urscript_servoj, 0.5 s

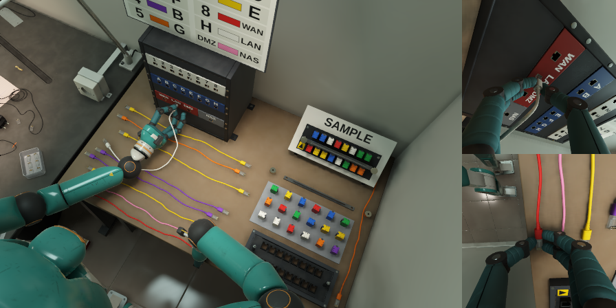R joints 84 72 -105 122 74 -57 71, 340 -257 17, -1 0 -100, 100 2 -1, 7, tips 0 -12 145, 12 12 147, -12 12 147. L joints 40 4 -29 62 -94 -30 -35, 681 43 111, 99 -11 13, -5 55 83, 11, tips 0 6 145, 12 -11 142, -12 -33 147. Torso joints 480. Base. Camera 159 -394 1171, 40 17 -90, 46 -89 3
servoj([1.4653, 1.2499, -1.8273, 2.1350, 1.2871, -0.9884, 1.2461]) # right
rq_move(241) # right
set_thumb([0.000, -0.012, 0.145]) # right
set_index([0.012, 0.012, 0.147]) # right
set_middle([-0.012, 0.012, 0.147]) # right
servoj([0.6954, 0.0729, -0.4978, 1.0771, -1.6448, -0.5245, -0.6134]) # left
rq_move(233) # left
set_thumb([0.000, 0.006, 0.145]) # left
set_index([0.012, -0.011, 0.142]) # left
set_middle([-0.012, -0.033, 0.147]) # left
set_torso([0.480])
set_base([0.000, 0.000, 0.0000])

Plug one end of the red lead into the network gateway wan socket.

servoj([1.4633, 1.2442, -1.8274, 2.1240, 1.2906, -0.9856, 1.2404]) # right
rq_move(255) # right
set_thumb([0.000, -0.003, 0.142]) # right
set_index([0.012, 0.005, 0.144]) # right
set_middle([-0.012, 0.006, 0.144]) # right
servoj([0.7376, 0.0827, -0.5053, 1.0177, -1.6621, -0.5292, -0.5590]) # left
rq_move(255) # left
set_thumb([0.000, -0.011, 0.136]) # left
set_index([0.012, 0.011, 0.131]) # left
